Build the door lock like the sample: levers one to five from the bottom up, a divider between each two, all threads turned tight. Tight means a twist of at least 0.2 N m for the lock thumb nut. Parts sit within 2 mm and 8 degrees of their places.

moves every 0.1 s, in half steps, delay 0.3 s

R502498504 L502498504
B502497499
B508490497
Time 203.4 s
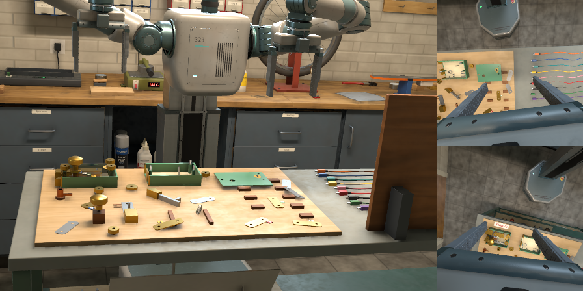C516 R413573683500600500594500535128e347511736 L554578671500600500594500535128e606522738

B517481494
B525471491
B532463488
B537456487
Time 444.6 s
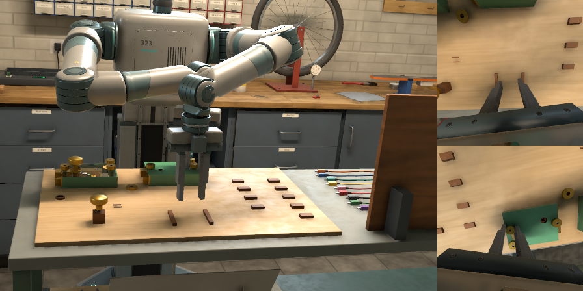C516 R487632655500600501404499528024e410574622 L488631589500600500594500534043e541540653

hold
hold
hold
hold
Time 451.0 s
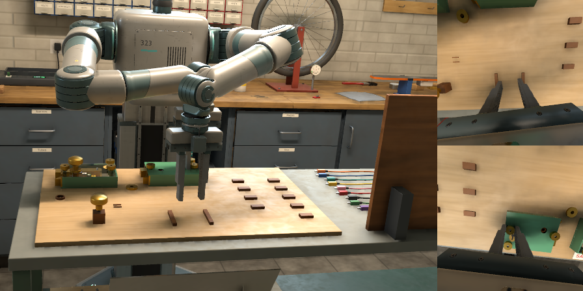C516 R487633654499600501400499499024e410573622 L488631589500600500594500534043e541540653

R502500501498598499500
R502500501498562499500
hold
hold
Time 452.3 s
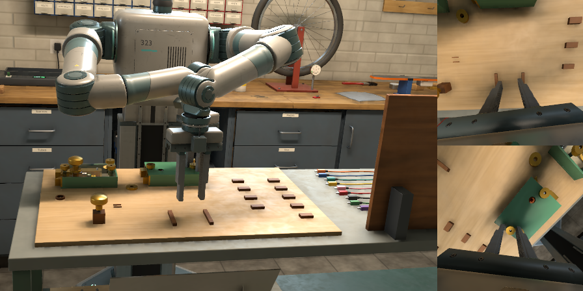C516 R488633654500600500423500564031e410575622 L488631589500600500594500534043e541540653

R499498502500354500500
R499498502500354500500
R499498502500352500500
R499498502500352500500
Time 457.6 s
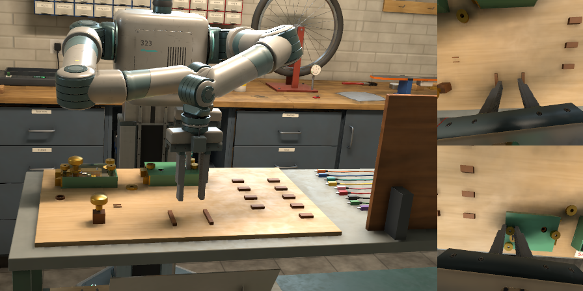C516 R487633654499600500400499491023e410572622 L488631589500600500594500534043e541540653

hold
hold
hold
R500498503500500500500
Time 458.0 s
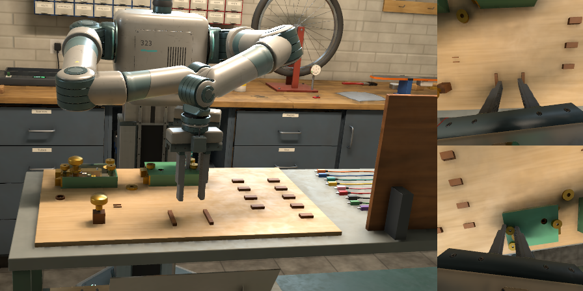C516 R487633654499600500400499508023e411573622 L488631589500600500594500534043e541540653

hold
hold
hold
R500498503500500500510
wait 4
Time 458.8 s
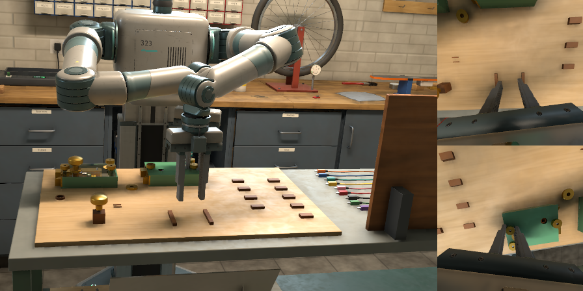C516 R487633654499600500400499508033e411573622 L488631589500600500594500534043e541540653

R500500500
R502494501
R502482501
R496462499
R481434492
R454418483
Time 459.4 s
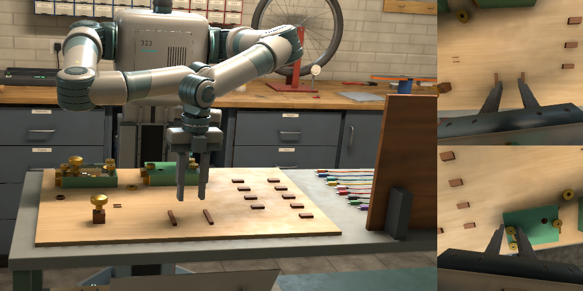C516 R488632654499600500400499508033e411572622 L488631589500600500594500534043e541540653

R418418467e406416483
R386430453500502500519e365422485
R362450442e339440495
R352468439
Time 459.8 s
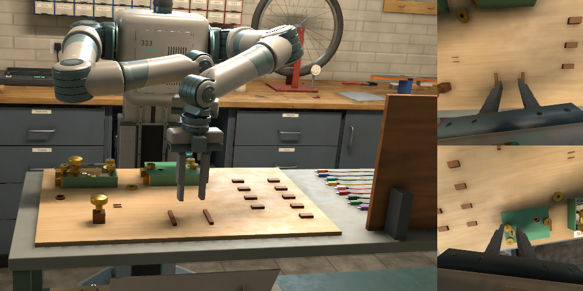C516 R480620651499600500400499508033e405565620 L488631589500600500594500534043e541540653

R347482435500500500500
R347492435 L497496503500498500500
R347496435 L494490508500496500500
R347496435 L485480519500490500500
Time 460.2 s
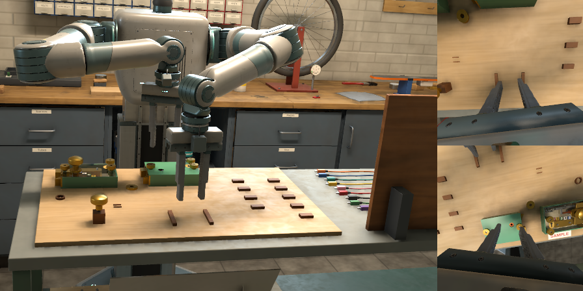C516 R457615640500600500400500509052e379557620 L488631589500600500594500534043e541539653

R346498436 L464478538500482500500
R347498438 L442478559500472500500
R348498436 L420484579500458500500
R354498438 L406490594500448500500
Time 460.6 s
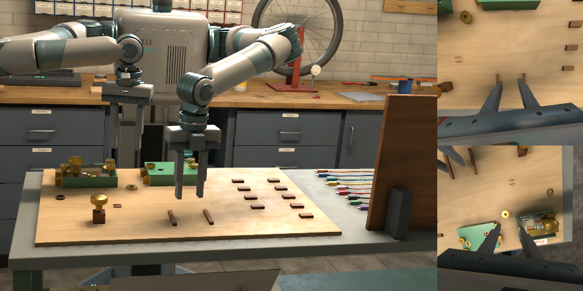C516 R432615629500600500400500508052e351558628 L485628592500600500591500540043e540537653

R366500443e398496572 L398496600500438500500
R383502451 L395498603502436501500e441464496
R405508459 L398500603502436501500
R429514470 L403500597502442501500
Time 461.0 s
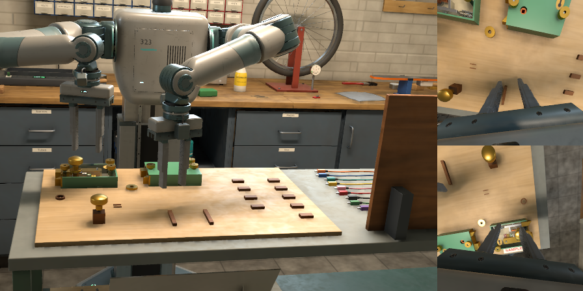C516 R411615620500600500400500508052e330558640 L471627604500600499579500561043e536532653

R454516481 L414502587502450501500
R476516491 L428510573502460501500
R490510497 L445516558502470501500
L462524541500478503500
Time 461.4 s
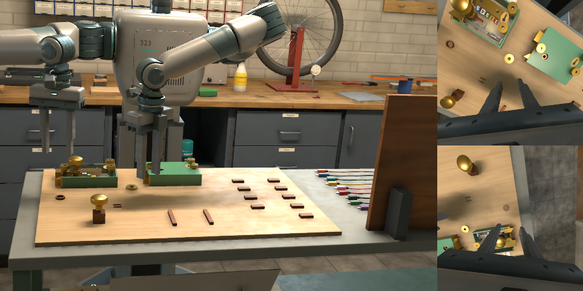C516 R398617614500600500400500508052e321558648 L455627619501600500555500583043e526525653

L477524525
L490520512
L498510506500498500500
hold
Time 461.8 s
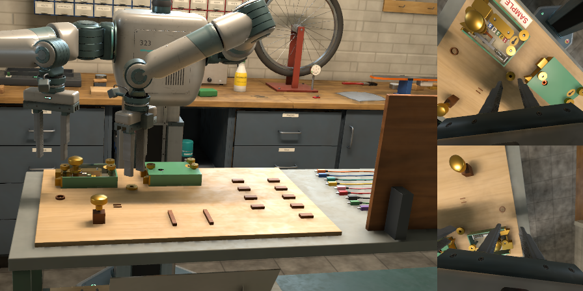C516 R396618613500600500400500508052e320559649 L448630627500600500543500590043e520525652

hold
hold
hold
hold
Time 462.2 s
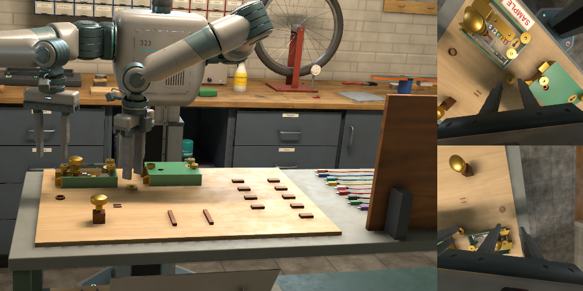C516 R397618613500600500400500508052e320559649 L447632627500600500542500591043e519526652

R503496503
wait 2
R507490498500496500500 L500510503
R514482489500490500500 L500522503
R534476468500478500500 L499538504
R553478445500464500500 L500544503
R574484421500446500500e583490433 L500540503
R591490404500430500500e602494426 L502530501e491518495
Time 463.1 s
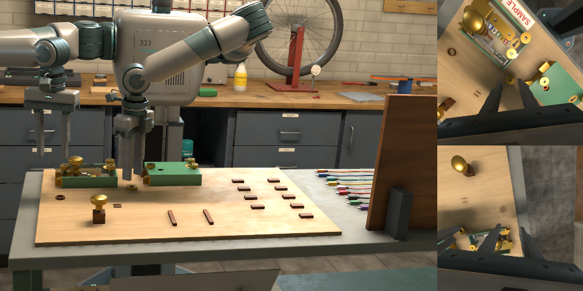C516 R398617612500600500400500506052e322558647 L447634627500600500542500591043e519528651

R600494393499418502500
R602496390497410500500 L502506504500500500477
R602500390497410500500 L502500504
R599504395498414499500 L502496504
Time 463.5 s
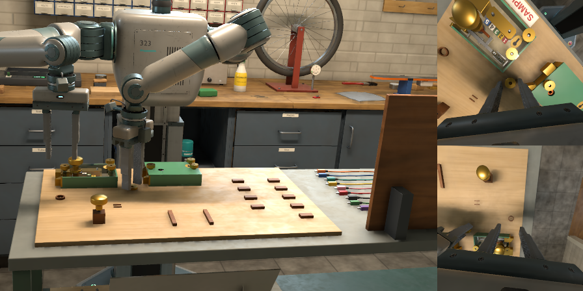C516 R411615597500600501405500470052e337557636 L447641627500600500542500591043e517531651

R588512404498424499500
R577520418498438499500 L502496501
R558532439497452500500
R540538458496466499500
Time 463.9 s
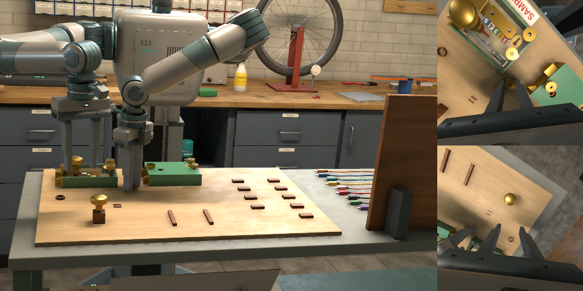C516 R425615582500600501426501433052e356557626 L447641627500600500542500591029e517531651

R522536476496480499500 L500488503
R510528490 L502476504
R506516499498496499500 L505450507499492502500
R503508503 L514428511499484502500
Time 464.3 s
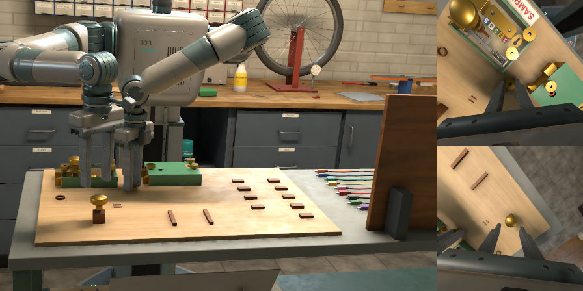C516 R434620572500600501446500416052e367559623 L447641627500600500542500591029e517531651

L533416527499474502500
L553416546500468500500
L575436563501462498500
L587458573501460498500e573438537
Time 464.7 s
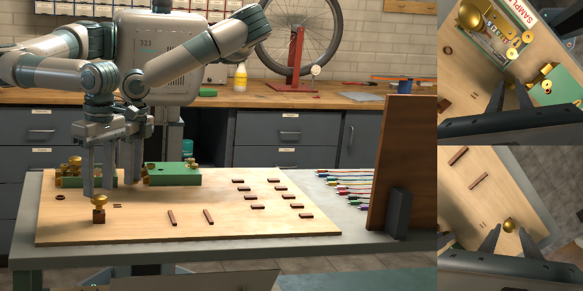C516 R435623571500600500448500414052e367561623 L448633628500600500537500593029e521524653

L589482575503462500500e572452535
L583498570502466501500
L564512557502474501500
L547522543501482498500
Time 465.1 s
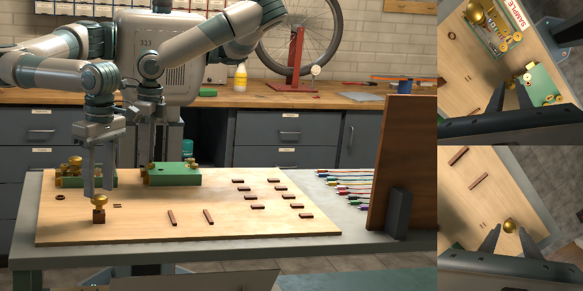C516 R435623571500600500448500414052e367561623 L459623637500600499518501598029e532513659

L528522526
L514520514
L506514508
hold
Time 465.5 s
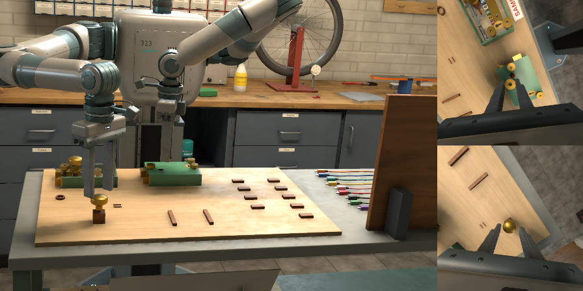C516 R435623571500600500448500414052e367561623 L469625646500600500504500600029e538510661

hold
L502498501
hold
hold
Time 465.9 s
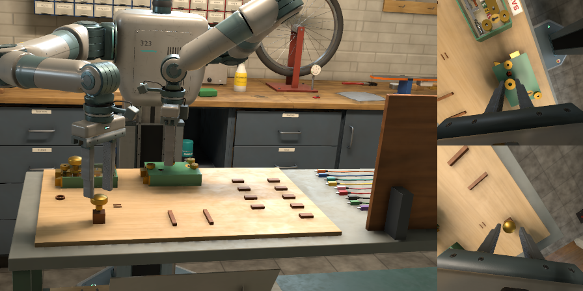C516 R435624571500600500448500414052e367561623 L470628647500600500503500600029e538511661

L499498502
L495500503500500497500
L492500504499500494500
L491500505499500492500
L489500504499500492500
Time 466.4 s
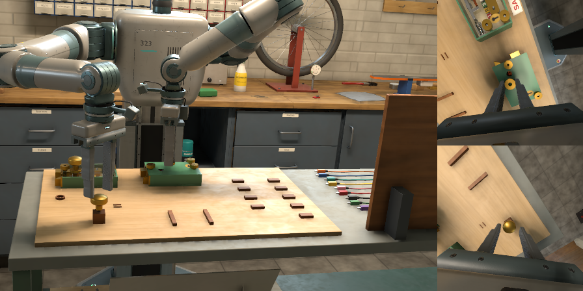C516 R435623571500600500448500414052e367561623 L470628647501600500503500600029e538512661

L490500502499500492500
L490500502499500492500
L490500502498500493500
L489500504498500493500
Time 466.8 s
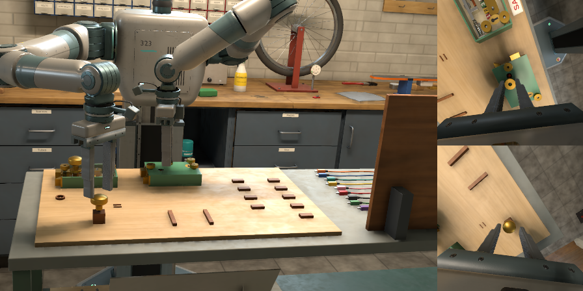C516 R435623571500600500448500414052e367561623 L468628647505600500503500600029e532511660

L489500504499500492500
L490500502499500492500
L490500502501500493500
L492502504499500494500
